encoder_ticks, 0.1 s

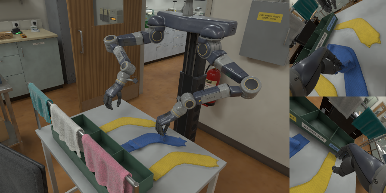R joints 31 77 -107 97 -144 65 -98, 518 -81 154, 0 0 -100, 100 2 0, 33, tips 15 23 124, 21 70 125, 4 71 125, -13 71 122, -28 73 109. L joints 81 62 -123 106 53 -34 -3, 389 194 71, 0 0 -100, -74 67 0, 0, tips 12 -38 125, 21 -50 125, 4 -53 126, -13 -47 122, -28 -49 109. Torso joints 677. Base. Camera 1133 829 794, -61 -65 -46, -74 67 4
2405,2919,827,3154,405,2792,939,33,15,23,124,21,70,125,4,71,125,-13,71,122,-28,73,109,2975,2751,646,3260,2650,1663,2015,0,12,-38,125,21,-50,125,4,-53,126,-13,-47,122,-28,-49,109,677,0,0,2048

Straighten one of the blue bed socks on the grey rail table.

2405,2919,826,3153,405,2792,938,33,15,23,124,21,71,125,4,71,125,-13,71,122,-27,73,109,2960,2687,690,3254,2559,1603,2102,0,18,-66,114,20,-35,120,5,-45,121,-12,-47,122,-28,-49,109,677,0,0,2048
